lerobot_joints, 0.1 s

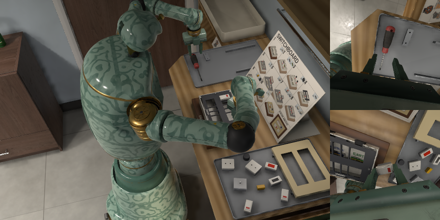R joints 113 40 -109 114 120 -91 69, 455 -164 134, 1 -1 -100, 50 -86 1, 44. L joints 76 78 -72 120 116 -106 -15, 409 369 110, 0 0 -100, 100 -2 0, 44. Torso joints 268. Base. Camera 85 -1005 1242, 6 67 -74, 97 -21 -11
{"right_j1.pos": 112.6, "right_j2.pos": 39.8, "right_j3.pos": -109.2, "right_j4.pos": 114.0, "right_j5.pos": 120.4, "right_j6.pos": -90.9, "right_j7.pos": 69.0, "right_grip.pos": 40, "left_j1.pos": 75.9, "left_j2.pos": 77.6, "left_j3.pos": -72.0, "left_j4.pos": 120.3, "left_j5.pos": 115.8, "left_j6.pos": -105.8, "left_j7.pos": -15.4, "left_grip.pos": 40, "t1.pos": 267.9, "forward.pos": 0.0, "left.pos": 0.0, "turn_left.pos": 0.0}

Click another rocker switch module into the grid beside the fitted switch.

{"right_j1.pos": 110.4, "right_j2.pos": 31.0, "right_j3.pos": -105.9, "right_j4.pos": 110.4, "right_j5.pos": 121.4, "right_j6.pos": -92.3, "right_j7.pos": 58.5, "right_grip.pos": 31, "left_j1.pos": 75.9, "left_j2.pos": 77.6, "left_j3.pos": -71.9, "left_j4.pos": 120.3, "left_j5.pos": 115.8, "left_j6.pos": -105.7, "left_j7.pos": -15.5, "left_grip.pos": 40, "t1.pos": 267.9, "forward.pos": -0.1, "left.pos": 0.0, "turn_left.pos": 0.0}
